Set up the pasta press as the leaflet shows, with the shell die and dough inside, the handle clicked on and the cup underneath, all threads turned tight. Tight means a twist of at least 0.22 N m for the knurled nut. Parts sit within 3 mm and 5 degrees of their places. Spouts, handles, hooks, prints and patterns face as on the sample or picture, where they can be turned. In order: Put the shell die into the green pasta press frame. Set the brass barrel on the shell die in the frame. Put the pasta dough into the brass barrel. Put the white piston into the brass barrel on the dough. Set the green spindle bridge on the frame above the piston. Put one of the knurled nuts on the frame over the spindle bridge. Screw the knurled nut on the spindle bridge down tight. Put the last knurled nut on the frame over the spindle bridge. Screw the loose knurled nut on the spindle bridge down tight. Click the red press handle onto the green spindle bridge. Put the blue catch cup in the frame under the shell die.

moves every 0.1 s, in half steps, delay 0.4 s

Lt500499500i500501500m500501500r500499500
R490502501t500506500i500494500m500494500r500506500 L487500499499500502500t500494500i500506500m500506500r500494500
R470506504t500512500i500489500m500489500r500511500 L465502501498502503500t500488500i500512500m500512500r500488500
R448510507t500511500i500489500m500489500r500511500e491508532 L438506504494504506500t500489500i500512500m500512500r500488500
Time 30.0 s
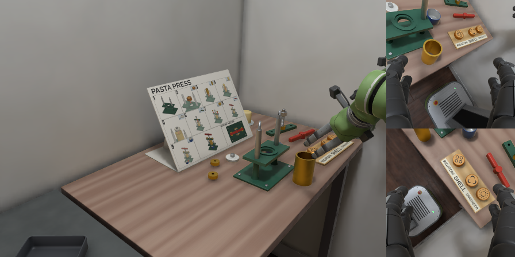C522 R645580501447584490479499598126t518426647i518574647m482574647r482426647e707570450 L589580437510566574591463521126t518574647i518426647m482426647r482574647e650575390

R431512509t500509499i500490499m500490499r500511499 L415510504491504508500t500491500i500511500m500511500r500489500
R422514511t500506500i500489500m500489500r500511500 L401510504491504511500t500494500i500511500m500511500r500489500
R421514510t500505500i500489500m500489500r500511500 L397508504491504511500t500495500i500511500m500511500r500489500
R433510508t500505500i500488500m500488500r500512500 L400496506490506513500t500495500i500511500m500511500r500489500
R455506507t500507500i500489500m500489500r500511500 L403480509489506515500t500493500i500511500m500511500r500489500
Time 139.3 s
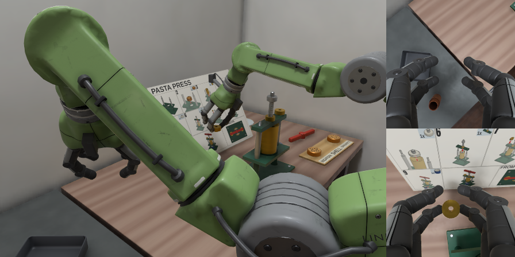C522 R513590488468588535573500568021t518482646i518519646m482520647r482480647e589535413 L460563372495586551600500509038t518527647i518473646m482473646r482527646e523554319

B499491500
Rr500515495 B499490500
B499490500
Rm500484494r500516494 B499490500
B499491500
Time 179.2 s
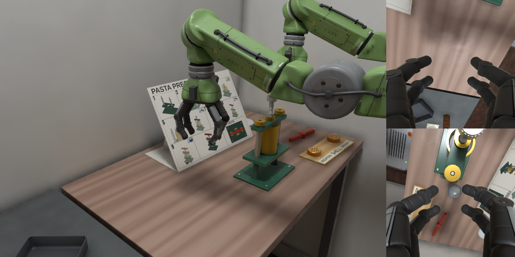C522 R568567492493599491407497536035t518474647i518526646m482526646r482474646e636528458 L501578435501600500588499453059t519538646i518462647m482463646r482537646e562535393

R503536499502498501500
R504520500
R503506499
hold
hold
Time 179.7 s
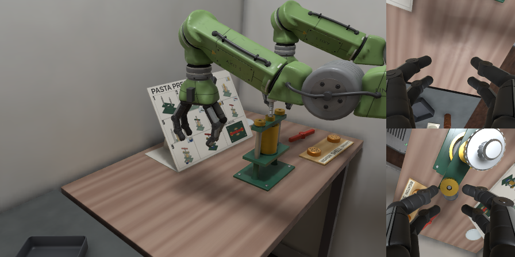C522 R564575488501600500402501520035t518474647i518526646m482526646r482474646e631530454 L500578434500600500588500453059t519538646i518462647m482463646r482537646e562536392

hold
hold
R504498500 L504498500
R506498501
L504498500
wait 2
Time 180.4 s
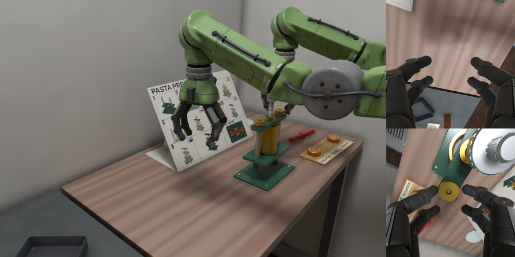C522 R564578488500600500402500520035t518474647i518526646m482526646r482474646e632532454 L500578434500600500588500453059t519538646i518462647m482463646r482537646e562536392

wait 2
R504498498t500503500i500498500m500498500r500502500
Rt500508500i500492500m500493500r500507500
Rt500512500i500489500m500489500r500511500
R504500500t500511500i500488500m500489500r500511500
Rt500507497i500491497m500493498r500507498
Rt500520490i500471485m500477488r500523488
Rt500532480i500455469m500463474r500537474
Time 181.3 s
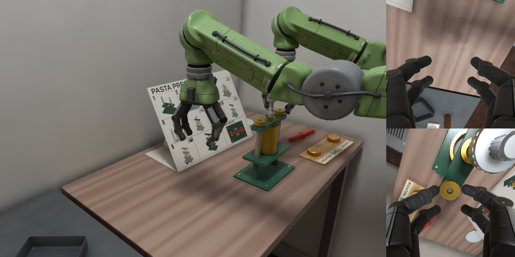C522 R565577488500600500402500520030t518477647i518524646m482524646r482476646e632532454 L500578434500600500588500453059t519538646i518462647m482463646r482537646e562536392

Rt500535478i500452466m500465474r500535474
R503498499500502500500t500538478i500451466m500468477r500532477
R505498498500514500500
R505498498499526502500
R507498499499530502500
